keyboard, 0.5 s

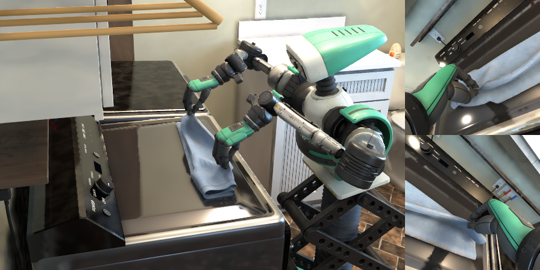R -29 691 1656, -30 95 -9, -91 -31 -26, 0, tips 15 43 125, 20 55 127, 2 49 125, -13 47 121, -27 48 109. L 68 724 1353, -14 99 -3, 95 15 26, 0, tips 16 -38 124, 22 -50 126, 8 -49 125, -12 -47 122, -27 -49 109. Base. Camera 1734, 0 43 90, 100 -1 0

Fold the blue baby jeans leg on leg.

R> a27 r14 s10 k1 j4 L> a5 r8 s1 j2
